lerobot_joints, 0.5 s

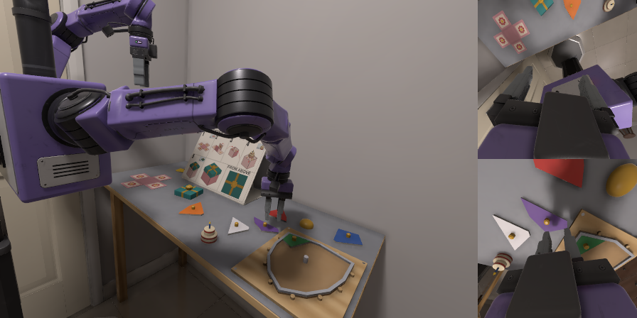R joints 126 66 32 94 -55 -77 8, 492 -440 58, 0 0 -100, 53 -85 0, 28. L joints 155 15 79 95 10 -116 76, 295 -22 441, 0 0 -100, -61 -79 0, 94. Torso joints 687. Base. Camera -107 -719 399, 79 57 -24, 60 -80 8
{"right_j1.pos": 126.2, "right_j2.pos": 66.5, "right_j3.pos": 32.0, "right_j4.pos": 94.1, "right_j5.pos": -55.4, "right_j6.pos": -77.4, "right_j7.pos": 7.7, "right_grip.pos": 29, "left_j1.pos": 154.5, "left_j2.pos": 15.4, "left_j3.pos": 78.8, "left_j4.pos": 95.1, "left_j5.pos": 10.4, "left_j6.pos": -115.7, "left_j7.pos": 76.1, "left_grip.pos": 100, "t1.pos": 686.9, "forward.pos": 0.0, "left.pos": 0.0, "turn_left.pos": 0.0}

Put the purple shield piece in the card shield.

{"right_j1.pos": 119.8, "right_j2.pos": 61.4, "right_j3.pos": 32.6, "right_j4.pos": 93.7, "right_j5.pos": -57.2, "right_j6.pos": -69.7, "right_j7.pos": 11.0, "right_grip.pos": 29, "left_j1.pos": 154.6, "left_j2.pos": 15.5, "left_j3.pos": 78.9, "left_j4.pos": 95.1, "left_j5.pos": 10.5, "left_j6.pos": -115.8, "left_j7.pos": 76.2, "left_grip.pos": 100, "t1.pos": 686.3, "forward.pos": 0.1, "left.pos": 0.0, "turn_left.pos": 0.0}
